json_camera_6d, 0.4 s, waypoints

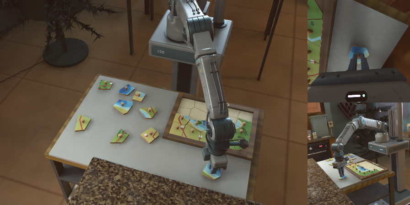R 213 238 1211, 1 69 72, 12 72 -69, 11. Base. Camera 1864, 0 -69 -72
{"arm": {"position": [0.213, 0.238, 1.211], "rotation": [0.993, -0.091, 0.076, 0.118, 0.718, -0.686], "gripper": 0.011}, "base": [0.000, 0.000, 0.000]}

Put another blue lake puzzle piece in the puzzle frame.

{"arm": {"position": [0.222, 0.195, 1.197], "rotation": [0.991, 0.091, -0.099, -0.135, 0.717, -0.684], "gripper": 0.000}, "base": [0.000, 0.000, 0.000]}
